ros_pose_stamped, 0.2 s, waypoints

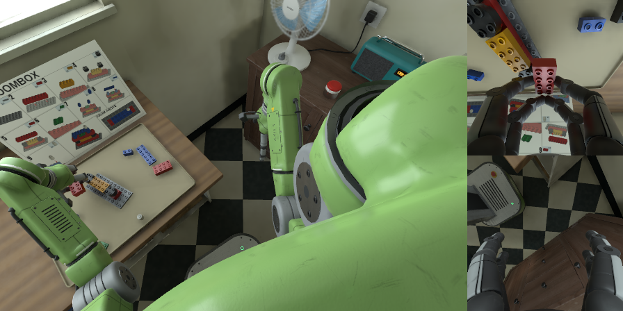R 360 -330 917, 3 1 -100, 89 -45 2, 126, tips 18 -74 147, 18 74 147, -18 74 147, -18 -74 147. L 573 268 888, 42 4 -90, -8 100 1, 25, tips 19 19 146, 18 -22 146, -18 -4 145, -18 5 145. Base. Camera 86 -34 1538, 39 -25 -89, -54 -84 0
right_pose: {position: {x: 0.3596, y: -0.3305, z: 0.9170}, orientation: {x: 0.850, y: 0.526, z: 0.018, w: 0.004}}
right_gripper: {position: 0.1261}
right_thumb: {thumb_x: 0.0184, thumb_y: -0.0738, thumb_z: 0.1467}
right_index: {index_x: 0.0184, index_y: 0.0736, index_z: 0.1467}
right_middle: {middle_x: -0.0184, middle_y: 0.0736, middle_z: 0.1467}
right_ring: {ring_x: -0.0184, ring_y: -0.0736, ring_z: 0.1467}
left_pose: {position: {x: 0.5733, y: 0.2682, z: 0.8882}, orientation: {x: -0.041, y: 0.975, z: 0.013, w: 0.218}}
left_gripper: {position: 0.0249}
left_thumb: {thumb_x: 0.0190, thumb_y: 0.0188, thumb_z: 0.1458}
left_index: {index_x: 0.0184, index_y: -0.0221, index_z: 0.1458}
left_middle: {middle_x: -0.0184, middle_y: -0.0042, middle_z: 0.1454}
left_ring: {ring_x: -0.0184, ring_y: 0.0052, ring_z: 0.1453}
base: {forward: 0.0000, left: 0.0000, turn_left: 0.000}

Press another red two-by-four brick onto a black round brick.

right_pose: {position: {x: 0.3595, y: -0.3304, z: 0.9171}, orientation: {x: 0.850, y: 0.526, z: 0.018, w: 0.004}}
left_pose: {position: {x: 0.5760, y: 0.2512, z: 0.8944}, orientation: {x: -0.143, y: 0.965, z: 0.033, w: 0.218}}
left_gripper: {position: 0.0099}
left_thumb: {thumb_x: 0.0188, thumb_y: -0.0071, thumb_z: 0.1339}
left_index: {index_x: 0.0184, index_y: 0.0158, index_z: 0.1263}
left_middle: {middle_x: -0.0184, middle_y: 0.0291, middle_z: 0.1213}
left_ring: {ring_x: -0.0184, ring_y: -0.0285, ring_z: 0.1214}
base: {forward: -0.0001, left: 0.0001, turn_left: 0.000}
